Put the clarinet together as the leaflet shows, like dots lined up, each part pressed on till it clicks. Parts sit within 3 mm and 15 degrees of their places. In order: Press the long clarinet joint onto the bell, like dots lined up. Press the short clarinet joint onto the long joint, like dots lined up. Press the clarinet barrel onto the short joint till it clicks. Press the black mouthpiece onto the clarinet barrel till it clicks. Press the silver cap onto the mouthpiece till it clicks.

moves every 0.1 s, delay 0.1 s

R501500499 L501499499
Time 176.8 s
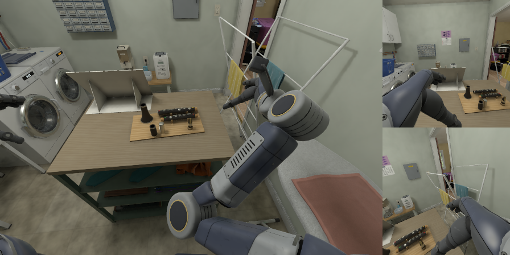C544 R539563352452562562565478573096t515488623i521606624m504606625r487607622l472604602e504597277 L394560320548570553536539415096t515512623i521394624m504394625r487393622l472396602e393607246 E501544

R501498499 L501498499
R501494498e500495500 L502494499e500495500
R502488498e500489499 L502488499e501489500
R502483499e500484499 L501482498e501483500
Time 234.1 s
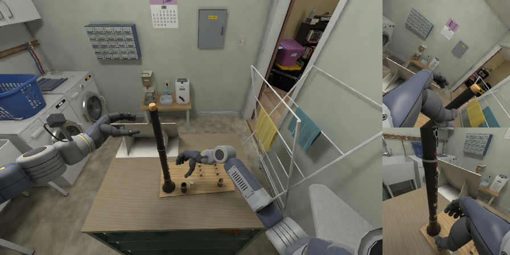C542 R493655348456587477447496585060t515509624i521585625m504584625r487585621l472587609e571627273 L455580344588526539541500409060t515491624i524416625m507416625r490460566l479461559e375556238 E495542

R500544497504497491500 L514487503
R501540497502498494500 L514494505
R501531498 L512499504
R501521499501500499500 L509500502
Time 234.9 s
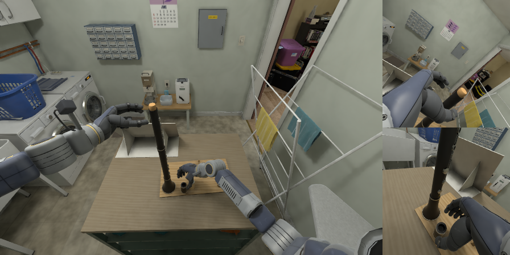C542 R493680347472594480442500582060t515509624i521585625m504584625r487585621l472587609e568629272 L462574347588526541542500409060t515491624i524416625m507416625r490460566l479461559e376557246 E495542

R501501499t500505500i500496500m500496500r500496500l500496500 L502500500500499500500t500496500i500504500m500504500
R501507500t500506500i500495500m500495500r500495500 L510503504t500495500i500505500m500505500
R501514499i500495500m500495500r500495500l500496500 L517505508t500495500i500505500m500505500
R501520500t500504500i500495500m500495500r500495500l500496500 L519505510501500501500t500496500i500505500m500505500
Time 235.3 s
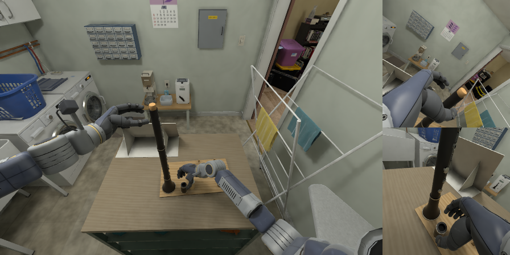C542 R493681347472594480442500582053t515513624i521581625m504581625r487582621l473583610e568629272 L463575348587526541543499410054t515488624i524419625m507419625r490460566l479461559e376559248 E495542

R501523499t500504500i500495500m500495500r500495500l500496500 L518504508t500496500i500505500m500505500
R501519499i500495500m500495500r500495500l500496500 L512502503t500496500i500505500m500505500e505506514
R501514499t500504500i500495500m500495500r500495500l500496500e499498504 Lt500496500i500505500m500505500
R501507499i500495500m500495500r500496500l500496500e501500503 Lt500496500i500505500m500505500
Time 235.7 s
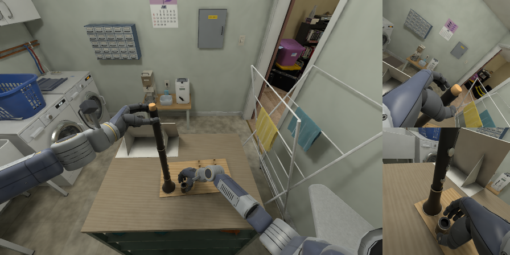C542 R493691346472594480442500581043t515517624i521575626m504575625r487576621l473579609e566629272 L470577351587526541543500410043t515483624i524425625m506425625r490460566l479461559e378565256 E495542

Rt500504500i500495500m500495500r500496500l500496500 L500500498t500496500i500505500m500505500
Rt500504500i500495500m500495500r500496500l500496500 Lt500496500i500505500m500505500
Rt500504500i500495500m500495500r500496500l500496500 Lt500496500i500505500m500505500
Rt500504500i500494500m500495500r500496500l500496500 Lt500496500i500505500m500505500
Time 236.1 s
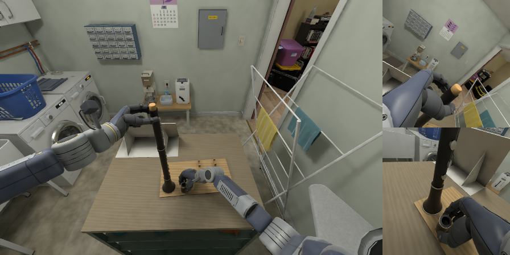C542 R494692347472594480442500582032t515521624i521569626m504569625r487570621l473574609e567628273 L470577352587526542543501410032t515478624i524431625m506431625r490460566l479461559e378565256 E495542

Rt500504500i500497500m500495500r500496500l500495500 Lt500495500i500505500m500505500
Rt500499500i500500499m500498500r500496500l500495500 Lt500498500i500506500m500501500
Rt500507499i500496499r500494500l500492500 Lt500496499i500502499m500502499
Rt501514497i500492498m500498499 Lt501488497i499505498m499505497r500500498l500500499
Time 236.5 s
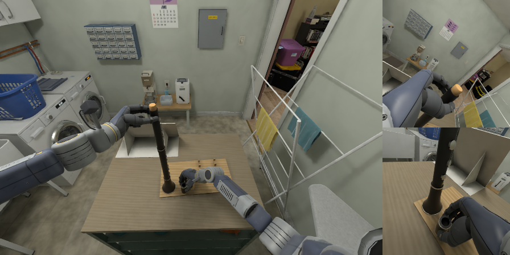C542 R493692347472594480442500582028t515523625i521566626m504565626r487565621l473568610e567628273 L470577352587526542543501410025t515476625i524436626m507435626r490460566l479461559e378565256 E495542

Lt501481495i499507497m499508497r500500497l500500497
Rt501515496i499491497m500496498 Lt502478494i498511497m499511496r500500497
Rt501520494i499488496m500494497 Lt503472490i498514495m500513494r500500497l501500498
R500500499500499500500t501521494i499487496 Lt503472490m500514494r500500497l501499498
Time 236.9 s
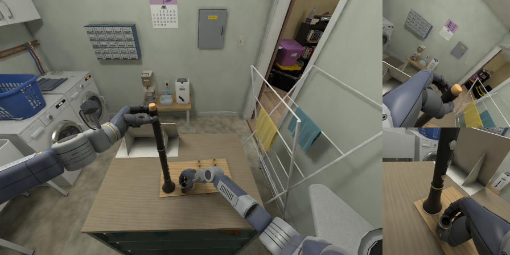C542 R493692347472594480442500582025t515525624i521566625m504565625r487561621l473562609e567628273 L470577352587526542543501410023t515474624i524436625m506436625r490460563l479461557e378565256 E495542

Rt502522494i499486496m500493498r500498500l500499500 Li498515495m499515494r500500497l501499498
R501498499t502523493i499485496 Lm499514494r500500497l500500498
R501489499t502525492m501492497 L501500499t502475492i498513496m499513495r500500497l500500498
R501479499500501500500t502526492i499483495m501491497 Lt502478493i498512496m500511496l500500498
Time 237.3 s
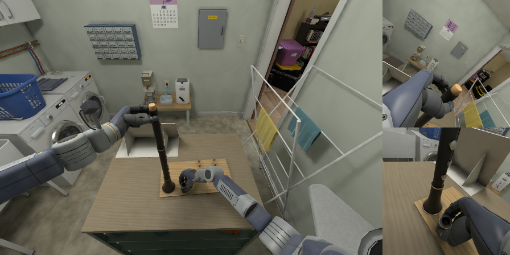C542 R493692347472594480441500581024t515526624i521566626m503565625r487559621l473561609e567628274 L470577352587526542543501410022t515473624i524437625m506436625r490460560l479460554e378565256 E495542

R501472498t502526491 Lt502481495i498511497m500510497r500499498l500499498
R501466498i499482494 Lt501483495i498509497m500509497
R501459499500498501500t503528490m500490496 Lt501485496m499508497l500499499
R501454500500497501500 Lt501487497i499507498m499507498r499499499l500499499
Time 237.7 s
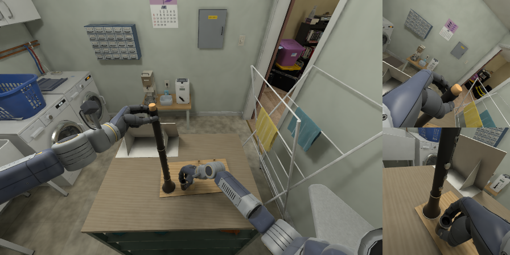C542 R493681346472594480442500582024t515526624i521566626m504565626r487559621l473561609e568629272 L470577352587526542543501410023t515474624i524436626m507436625r490459557l479459552e378565256 E495542

R500451500500496500500e508492514 Lt501486497i499508498m499508497
R501449500500496500500e509489519 Lt501482495i499509497m500509496r499499499
R501448499500496500500e508487521 Lt501481495i499510497r500498499
R500447498500496500500 Lt501482495m500509497
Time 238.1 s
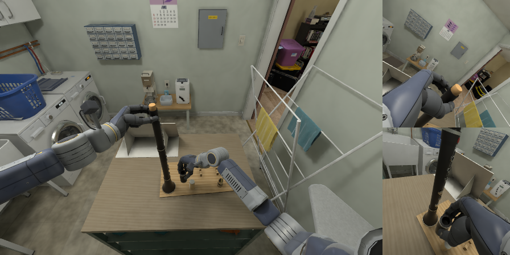C542 R494660347473594479438500579024t515526624i520566626m503565626r487559621l473561609e571626277 L470577352587526542543501410023t515474624i524437625m506436625r490458556l478458551e378565256 E495542

R500447499500495500500 Lt501481495
R500447499499495500500 L501500498
R500448499499496500500
R501448499500496500500
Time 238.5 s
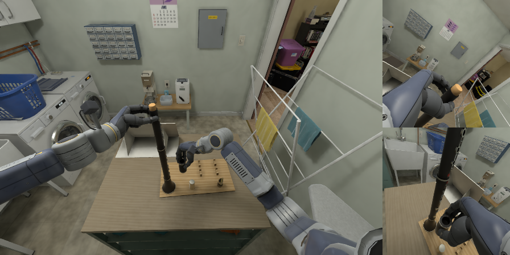C542 R493637347475594477433500574024t515526624i520566626m503565626r487559621l473561609e573619286 L470577352587526542543501410023t515474624i524437625m507436625r490457556l478458551e378565256 E495542

R501448499500496501500e503474527 Lt501482495i498509497
R501448499500496501500
R500447499500495500500t502527491i500481494 Lt501483495
R499447499500495500500
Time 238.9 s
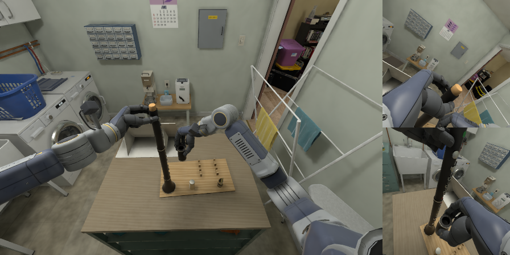C542 R494615347475594476429500571024t515526624i520566626m503565626r487559621l473561609e574609297 L470577351587526542543501410023t515474624i524437625m507436625r490457556l478458551e378565256 E495542

R499448499500496500500 Lt501482495
R499448499500496500500 Lt501481495i499510497
R499448500500495500500e494461522 Lt501480494m499510496
R498448500500495500500 Li498510497
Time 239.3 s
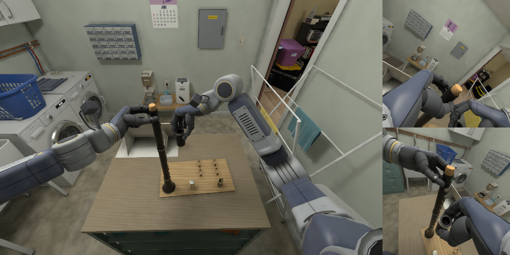C542 R493592347478594475424500566024t515526624i521566626m503565626r487559621l473561609e572595308 L470577351587526542543501410023t515474624i524437625m507436625r490457556l478458551e378565256 E495542

R496448500500495500500 L501500499
R495448500500495500500
R492449501500495500500
R489450502500494501500
